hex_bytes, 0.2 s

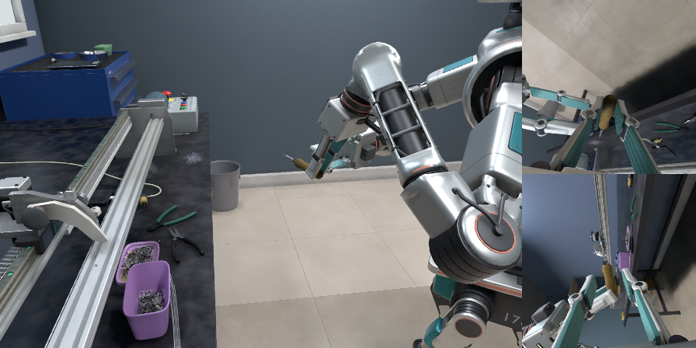R 128 359 929, -78 -1 -62, -9 99 10, 46. L 120 350 854, -32 88 36, -75 0 -66, 21. Camera 468, -1 39 92, 100 2 0

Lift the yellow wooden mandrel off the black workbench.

7FD7F38C88058127EBAE47FF7FF800800800800FFF
